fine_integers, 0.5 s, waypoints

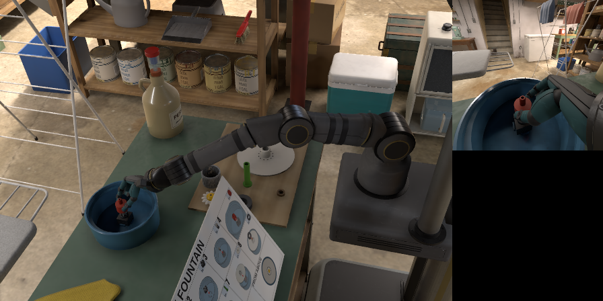R 740 259 77, 44 53 -72, 77 -64 0, 15, tips 13 18 104, 13 55 105, 6 37 53. Base. Camera 151 1020 1063, 25 -70 -67, -96 -28 -6
73963,25924,7728,-24007,-11296,-9681,1536,1263,1806,10439,1257,5458,10514,579,3746,5289,0,0,0

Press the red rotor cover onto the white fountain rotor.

73934,26124,6650,-24005,-11294,-9686,18,1713,5591,8738,1998,1927,8475,579,3753,5291,0,0,0
